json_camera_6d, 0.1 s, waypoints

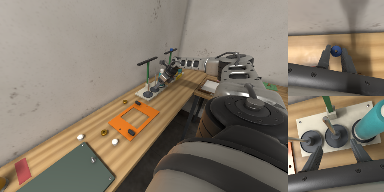R 105 -77 769, -39 51 77, 63 -47 63, 67. L -695 388 170, -27 49 83, 81 -34 47, 25. Base. Head -52 36. Camera 1241, 0 -81 -59
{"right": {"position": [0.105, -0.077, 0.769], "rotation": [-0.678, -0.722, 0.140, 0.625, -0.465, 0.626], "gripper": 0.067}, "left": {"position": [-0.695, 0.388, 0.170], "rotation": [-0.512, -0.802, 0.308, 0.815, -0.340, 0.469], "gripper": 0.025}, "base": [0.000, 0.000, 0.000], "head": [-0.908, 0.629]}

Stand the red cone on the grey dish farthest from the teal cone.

{"right": {"position": [0.098, -0.071, 0.694], "rotation": [-0.726, -0.682, 0.088, 0.548, -0.497, 0.673], "gripper": 0.066}, "left": {"position": [-0.696, 0.389, 0.170], "rotation": [-0.517, -0.802, 0.299, 0.811, -0.347, 0.471], "gripper": 0.000}, "base": [0.000, 0.000, 0.000], "head": [-0.899, 0.629]}
